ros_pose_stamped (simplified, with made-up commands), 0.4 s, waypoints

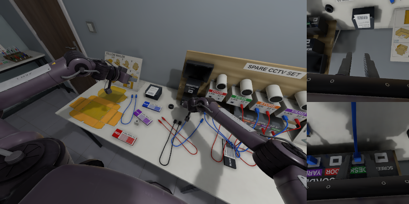R 707 -15 71, 66 -1 -76, 1 100 -1, 28. L 553 354 313, 76 -21 -62, 26 97 0, 25. Base. Head 24 46. Camera 129 35 659, 63 28 -72, 41 -91 0
right_pose: {position: {x: 0.7065, y: -0.0154, z: 0.0712}, orientation: {x: 0.002, y: 0.937, z: -0.005, w: 0.350}}
right_gripper: {position: 0.0277}
left_pose: {position: {x: 0.5534, y: 0.3536, z: 0.3132}, orientation: {x: 0.117, y: 0.891, z: -0.058, w: 0.434}}
left_gripper: {position: 0.0249}
base: {forward: 0.0000, left: 0.0000, turn_left: 0.000}
head: {pan: 0.417, tilt: 0.804}

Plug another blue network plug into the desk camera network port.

right_pose: {position: {x: 0.6840, y: -0.0300, z: 0.1019}, orientation: {x: 0.008, y: 0.937, z: -0.007, w: 0.349}}
left_pose: {position: {x: 0.5538, y: 0.3535, z: 0.3130}, orientation: {x: 0.117, y: 0.892, z: -0.058, w: 0.434}}
base: {forward: -0.0001, left: 0.0000, turn_left: 0.000}
